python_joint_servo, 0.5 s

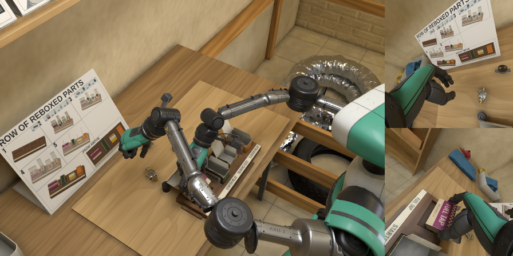R joints 102 5 -89 67 108 -58 -33, 531 166 943, 5 2 -100, 0 100 2, 78, tips 15 1 125, 24 94 126, 6 94 125, -10 40 61, -21 40 55. L joints 119 35 -97 69 72 -79 59, 692 241 1051, 0 -1 -100, -91 -42 1, 16, tips 15 -31 125, 24 -62 125, 6 -62 125, -10 -40 66, -21 -39 60. Torso joints 198. Base. Camera 119 802 2009, 37 -57 -73, -83 -55 0
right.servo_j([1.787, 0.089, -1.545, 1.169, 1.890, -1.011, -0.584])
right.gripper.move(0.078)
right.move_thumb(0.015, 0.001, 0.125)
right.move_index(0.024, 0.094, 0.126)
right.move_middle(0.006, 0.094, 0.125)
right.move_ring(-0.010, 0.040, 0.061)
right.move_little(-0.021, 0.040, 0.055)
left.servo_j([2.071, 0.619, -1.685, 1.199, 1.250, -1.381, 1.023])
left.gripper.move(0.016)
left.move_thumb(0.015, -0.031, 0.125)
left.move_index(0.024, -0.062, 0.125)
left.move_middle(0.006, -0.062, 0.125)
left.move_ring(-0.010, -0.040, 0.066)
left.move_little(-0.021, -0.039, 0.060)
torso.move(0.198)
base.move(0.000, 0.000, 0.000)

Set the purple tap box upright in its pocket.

right.servo_j([1.998, 0.216, -1.782, 1.679, 1.258, -0.695, -0.043])
right.gripper.move(0.063)
right.move_thumb(0.015, 0.011, 0.126)
right.move_index(0.024, 0.091, 0.126)
right.move_middle(0.006, 0.088, 0.125)
right.move_ring(-0.010, 0.040, 0.058)
right.move_little(-0.021, 0.041, 0.052)
left.servo_j([2.069, 0.619, -1.686, 1.198, 1.249, -1.379, 1.023])
left.move_thumb(0.015, -0.031, 0.124)
